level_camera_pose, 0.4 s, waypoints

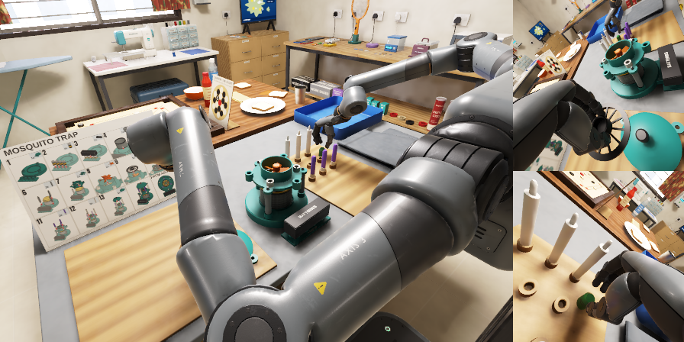R 243 531 983, 0 100 0, -59 0 81, 27, tips 17 25 124, 25 69 125, 6 68 125, -13 40 66. L -141 403 522, 0 100 0, -25 0 -97, 26, tips 16 -23 123, 25 -65 125, 6 -66 124, -14 -60 121. Base. Camera 598, -2 55 83, 100 4 0
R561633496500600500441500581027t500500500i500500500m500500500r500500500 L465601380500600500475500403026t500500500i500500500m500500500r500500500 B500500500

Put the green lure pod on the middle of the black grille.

Ri501501500r500501499 L491594405501600500467501406011t503486497i499509498m500505498
